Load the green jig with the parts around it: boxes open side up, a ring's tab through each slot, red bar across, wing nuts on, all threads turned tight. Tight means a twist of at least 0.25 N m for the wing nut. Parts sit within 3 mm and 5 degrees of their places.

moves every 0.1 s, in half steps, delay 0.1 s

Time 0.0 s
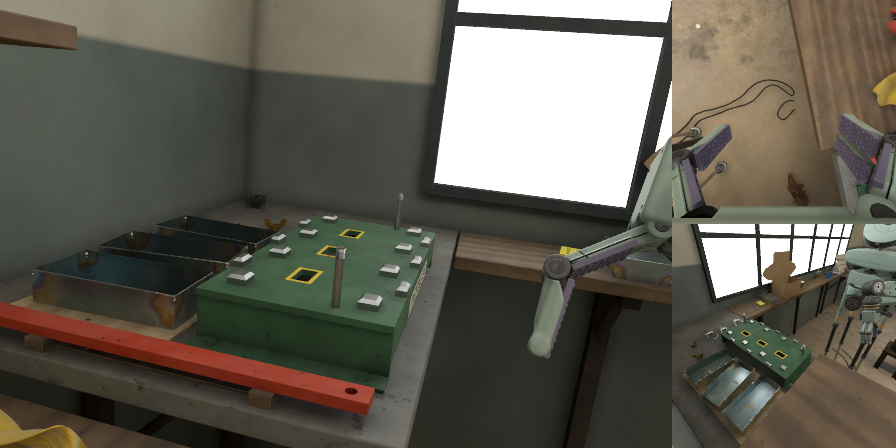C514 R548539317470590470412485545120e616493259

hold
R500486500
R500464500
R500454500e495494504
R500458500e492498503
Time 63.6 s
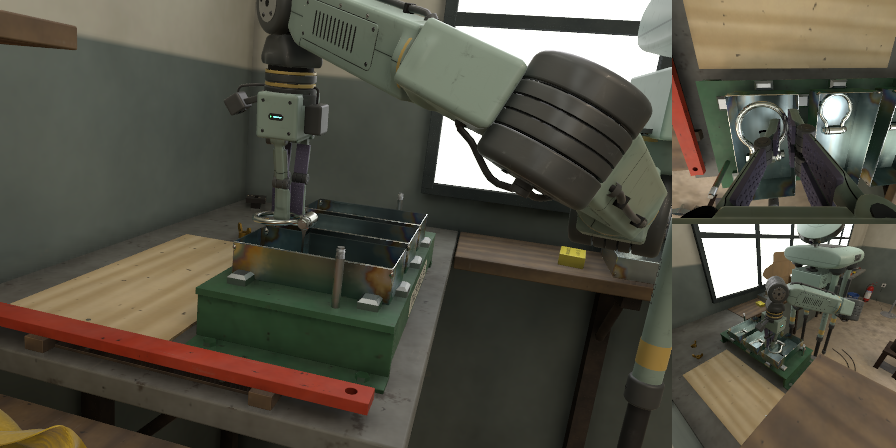C514 R487538423503599510530490595009e543504352

R507508499
R502508499
R500514500
R500520500
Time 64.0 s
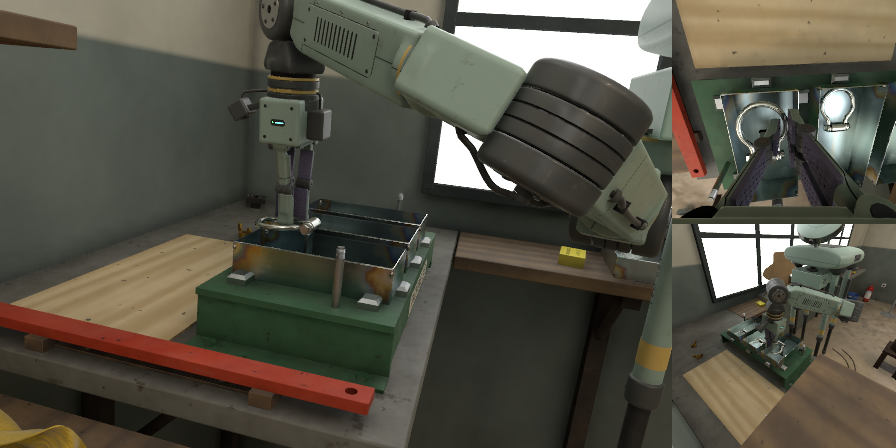C514 R488539423504599510532490594009e543505352

R499530498500500503500
R499538498e507518489
R498540501e504518492
R497536500e502518493
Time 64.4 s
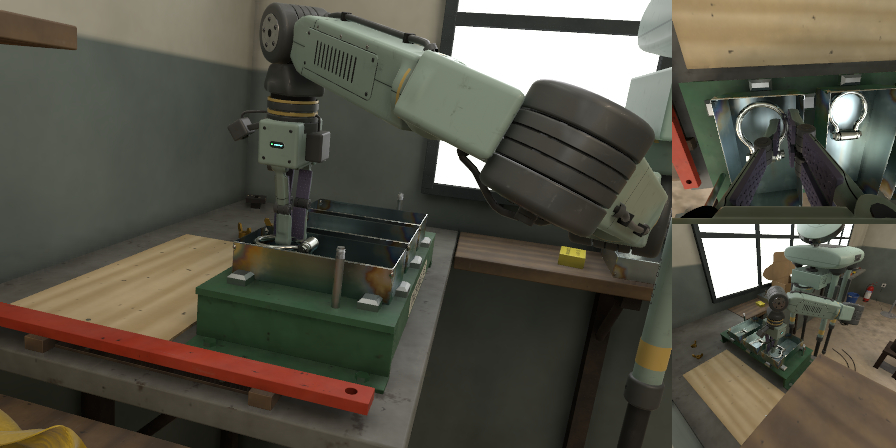C514 R488547422502600510532490594009e543509350

R499526498501500502500e504512495
R500520500
R500510500
R500502500
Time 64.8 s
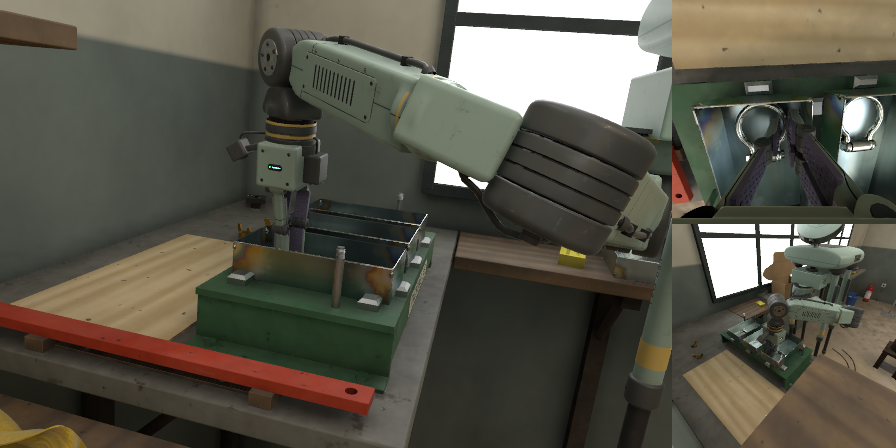C514 R488553422502599510532490594009e544512349

hold
hold
R500500500
R500502500500500500510
R499502498500500500506
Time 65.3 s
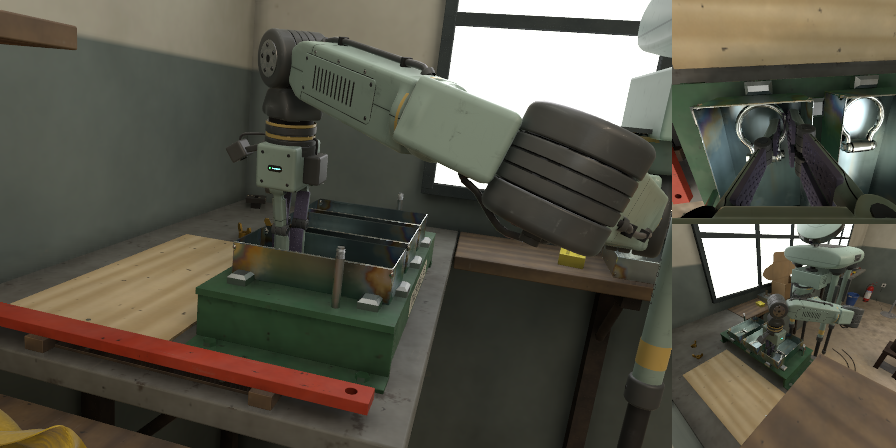C514 R488553422502599510532490594009e544512349

hold
hold
hold
hold
hold
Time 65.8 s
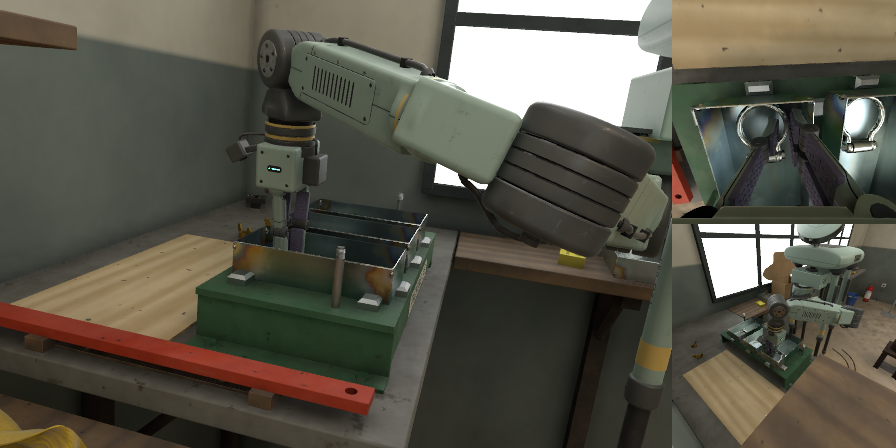C514 R487553422502599510532490594014e544512349

hold
R500480497
R499454493
R496420485500500503500e505456509
R486406473499500506537e514450505
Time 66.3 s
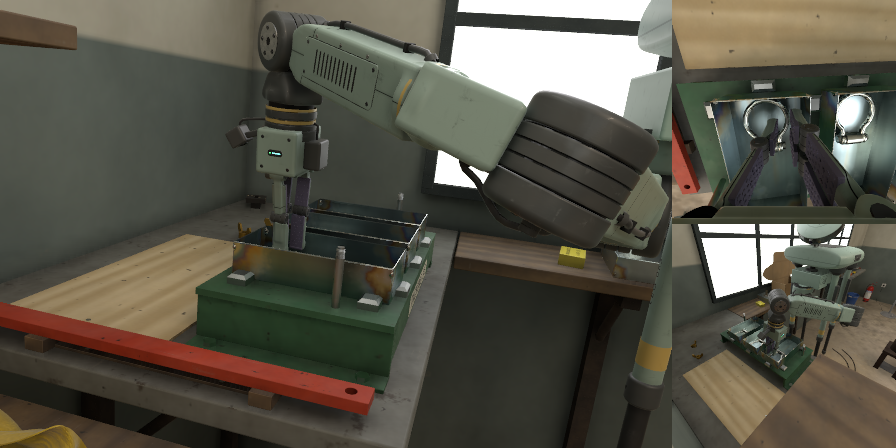C514 R487543420501599510532490594015e544507350

R465438436501498517500e532484483
R443484400503496530500e550522461
R433514382504494535500e563544451
R432524383503494536500e560554456
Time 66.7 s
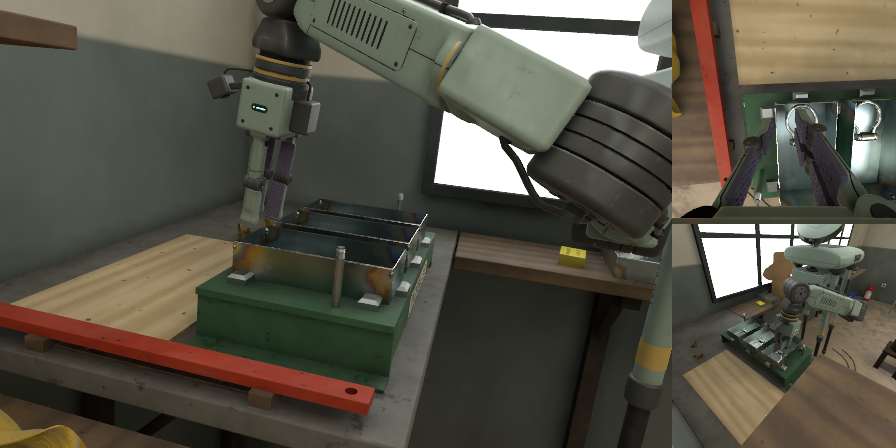C514 R478535405485598512531493595032e551507346

R434528386503494536500e559556462
R440528397501494534500e552554469
R453520420501496527500e535546480
R467514445502498519500e521536488
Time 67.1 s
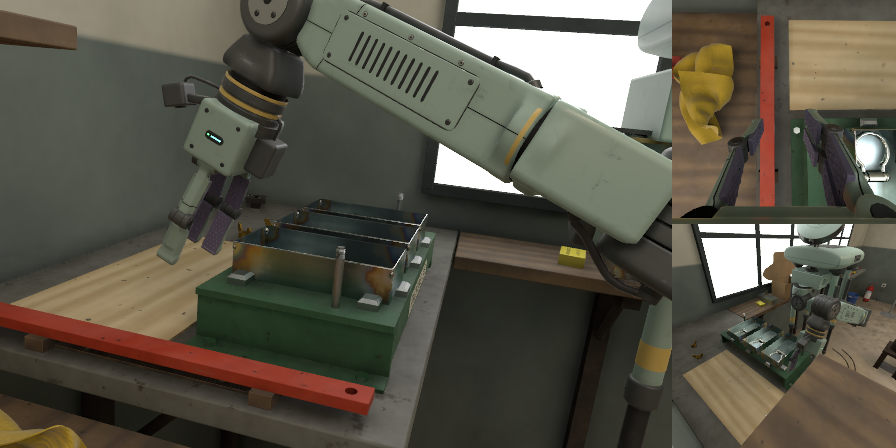C514 R464541381461591513528499596052e563518337

R485508474500498510500e515516493
R495504491e508508497
Re500500500
hold
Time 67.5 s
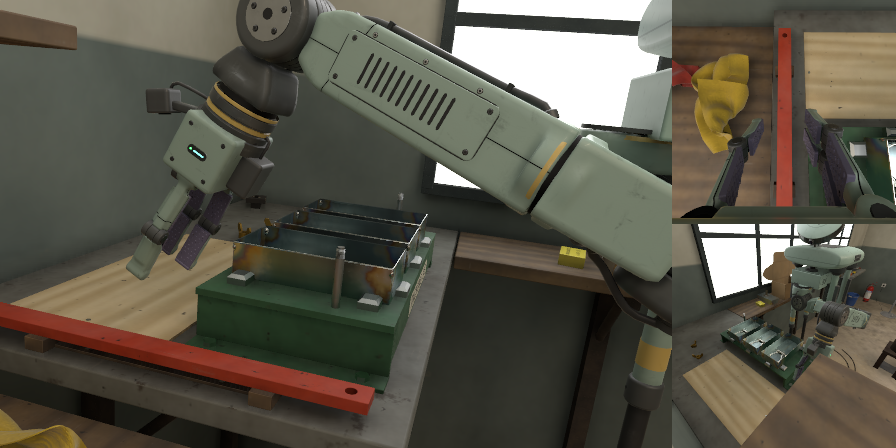C514 R461542376455588513527500596052e566523336

hold
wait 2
R498524501
R498550501
R500570500
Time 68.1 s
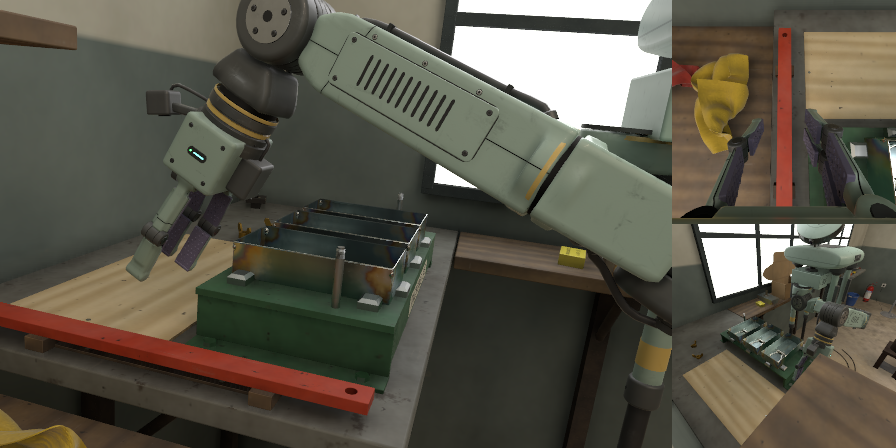C514 R461544376455588513527500596052e566524336

R500580500e516544495
R500572503e515536496
R501562502e507532499
R500546500e507526499
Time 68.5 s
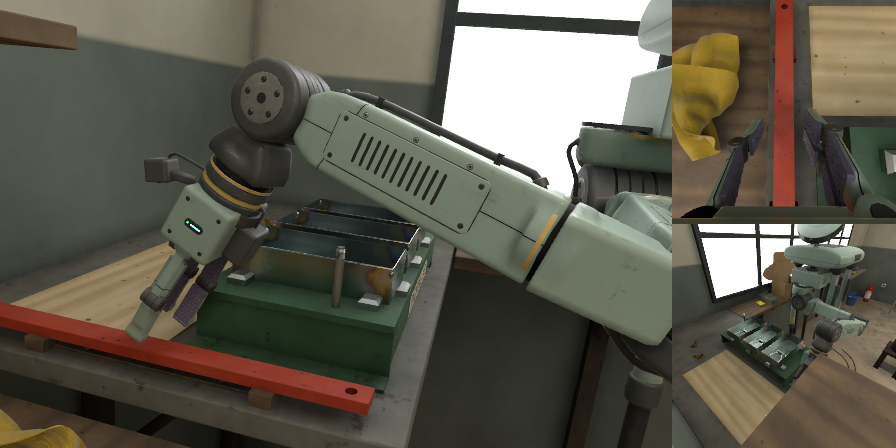C514 R461560376455588513527500596052e568533335

R500528500
R502514499
R500506500
hold
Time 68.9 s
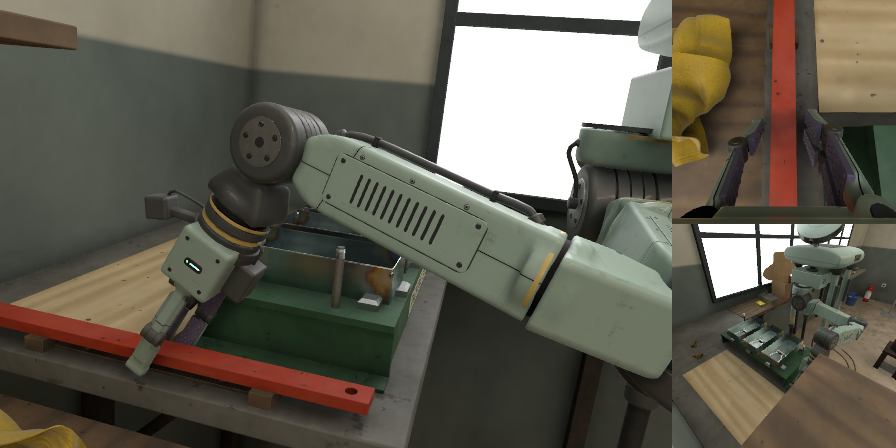C514 R461567376455588513527500596052e569537335

R500500500500500500462
hold
hold
hold
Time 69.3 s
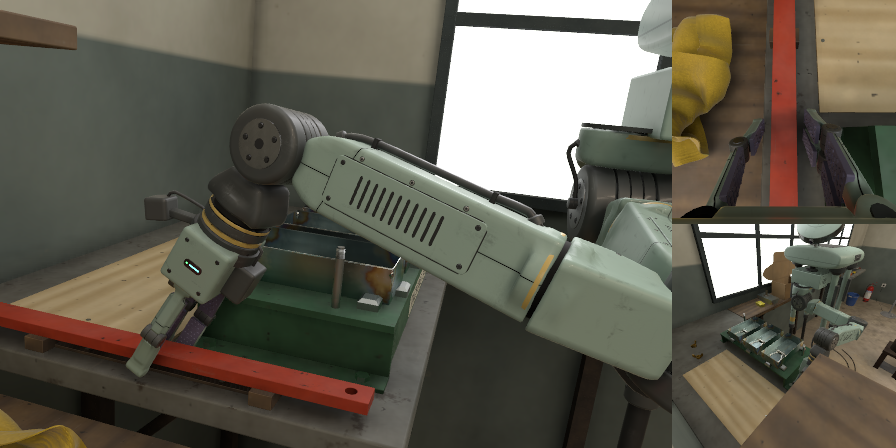C514 R461567376455588513527500596047e569537335

hold
hold
hold
hold
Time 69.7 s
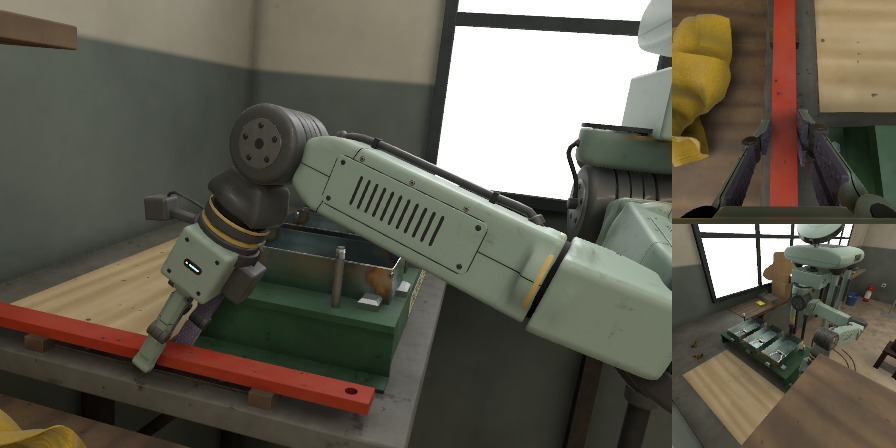C514 R461567376455588513527500596030e569537335

hold
hold
R500482500
R500460500
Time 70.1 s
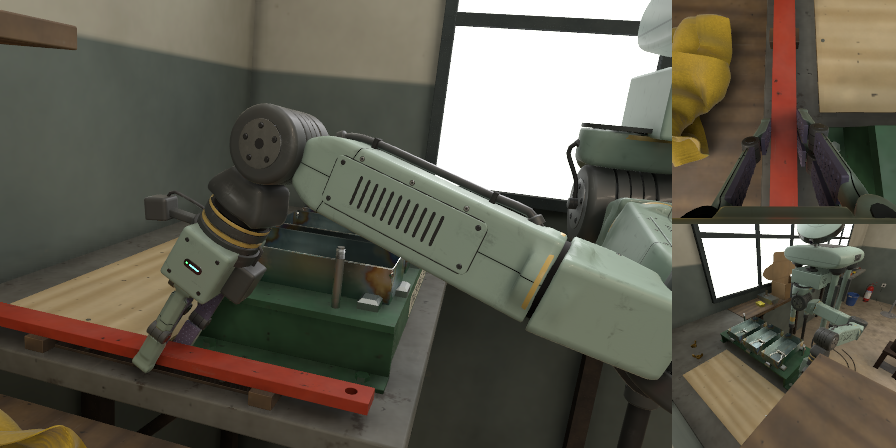C514 R461567376455588513527500596030e569537335

R500428500
R503400500e493452501
R504390499e491444502
R504392502501498504500e492444503
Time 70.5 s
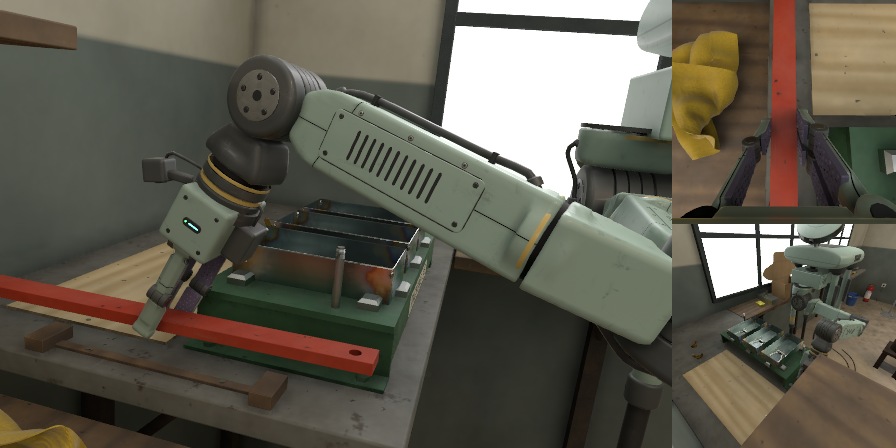C514 R461555376456589513528500596030e567530335

R513398513501490504500e498442504
R522400526500482503500e499440506
R536428540500476503500e508448504
R545456551501470502500e512454503
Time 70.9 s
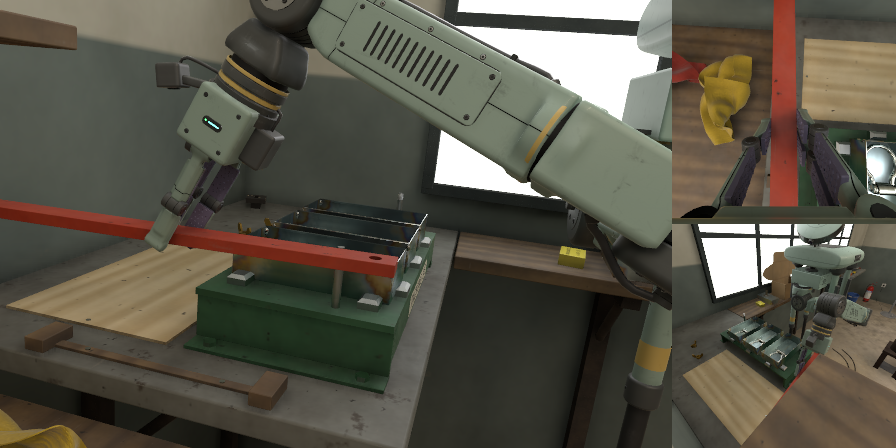C514 R464534379455589509519500598030e565517337

R551478556501464502500e511458504
R551488556501464502500e505462506
R552494553501466502500e500462510
R550496555500466500500e493460513
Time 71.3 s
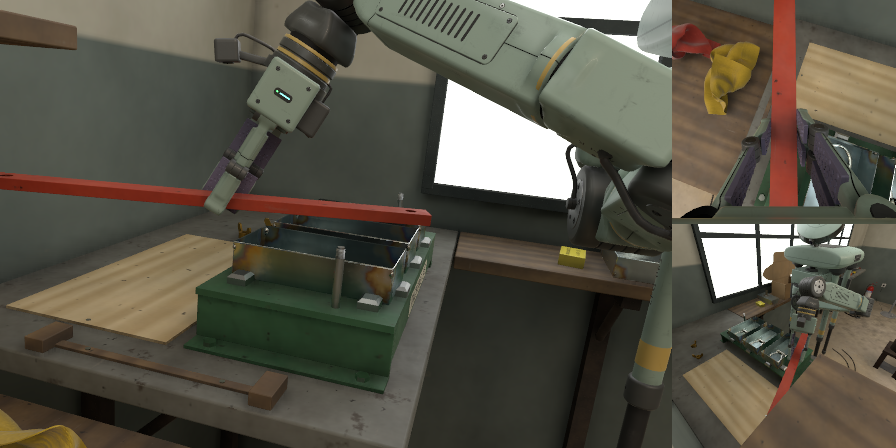C514 R474529391453588495491500600030e567507338

R550496555500466500500e485456519
R551494556502466499500e483452524
R551494556503466500500e479450529
R551494556501466502500e473454534
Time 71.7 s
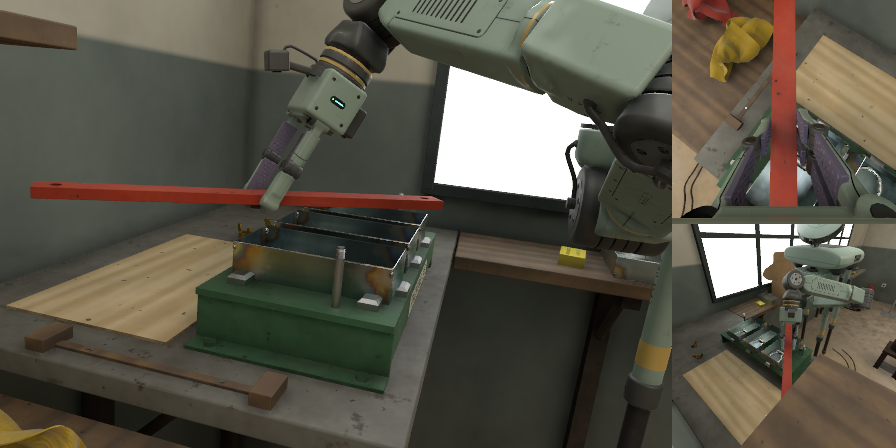C514 R485529403457588482463500593030e563496343

R551494556498466501500e460464536
R551494556500464500500e448476541
R551494556500464500500e444480546
R551496556500466500500e450476549
